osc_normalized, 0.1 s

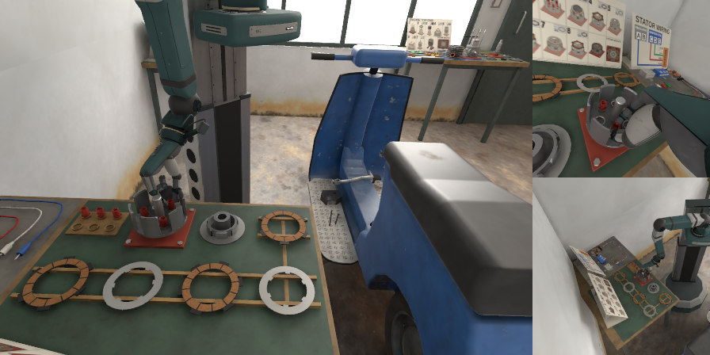R 249 -416 61, 39 -4 -92, -13 -99 -1, 4, tips 16 32 124, 16 59 126, 7 45 66. Base. Camera 790 -666 499, -56 61 -55, 72 69 3

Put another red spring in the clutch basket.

[0.000, 0.000, 0.000, 0.000, 0.000, 0.000, 0.94, 0.000, -0.013, 0.003, 0.000, 0.016, 0.003, 0.000, 0.000, 0.000, 0.000, 0.000, 0.000]
